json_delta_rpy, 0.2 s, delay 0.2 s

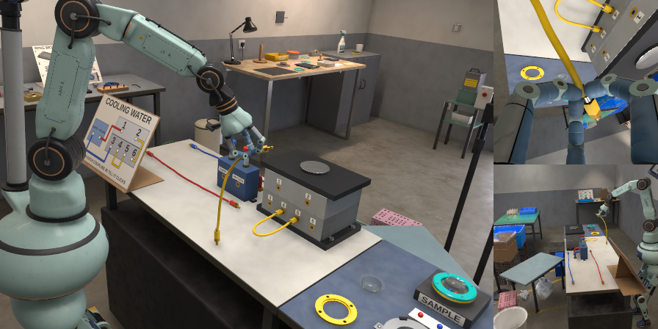R 401 -334 1164, 38 -29 -88, 90 -11 43, 3, tips 0 0 133, 13 12 132, -9 5 131. Base. Camera -357 -1106 1612, 63 66 -40, 74 -67 7

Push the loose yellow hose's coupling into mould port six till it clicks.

{"arm": {"position": {"x": -20.3, "y": -47.0, "z": -5.8}, "rotation": {"roll": -0.1, "pitch": 0.0, "yaw": 4.8}, "grip": 0.10}}
